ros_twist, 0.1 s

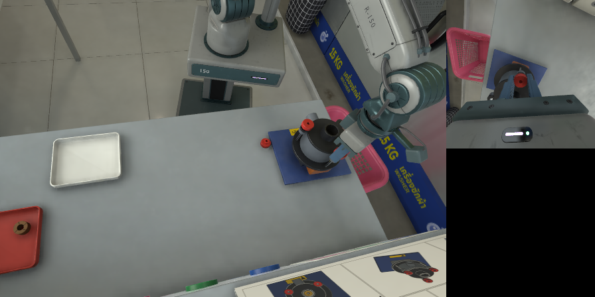R 556 277 955, 1 1 -100, 65 -76 0, 26. Camera 844 -38 1463, -46 7 -88, -6 99 11

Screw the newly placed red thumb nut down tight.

twist: {linear: {x: 0.000, y: 0.000, z: 0.000}, angular: {x: -0.01, y: 0.02, z: -2.09}}
gripper: {position: 0.000}
